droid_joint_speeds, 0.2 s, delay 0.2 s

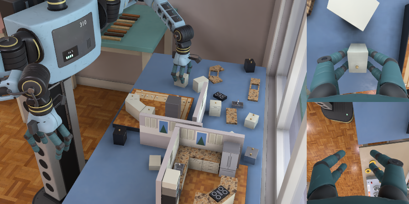R joints 83 96 -71 133 99 -98 28, 327 -350 227, 0 0 -100, 99 16 0, 56, tips 19 -36 131, 19 36 131, -19 36 131, -19 -36 131. L joints 75 100 -101 120 -102 66 -65, 315 436 41, 0 0 -100, 5 -100 0, 34, tips 19 25 130, 19 -25 131, -19 -25 131, -19 25 131. Torso joints 703. Base. Camera 950 -786 894, -44 68 -59, 84 54 0

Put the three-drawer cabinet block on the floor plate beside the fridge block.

[0.00, -0.01, 0.00, -0.01, 0.00, 0.00, 0.00, 0.50, 0.000, 0.000, 0.000, 0.000, 0.000, 0.000, 0.000, 0.000, 0.000, 0.000, 0.000, 0.000, 0.16, -0.17, 0.32, 0.24, 0.15, 0.47, 1.05, 0.83, 0.000, 0.000, 0.000, 0.000, 0.000, 0.000, 0.000, 0.000, 0.000, 0.000, 0.000, 0.000, 0.000, 0.000, 0.000, 0.00]
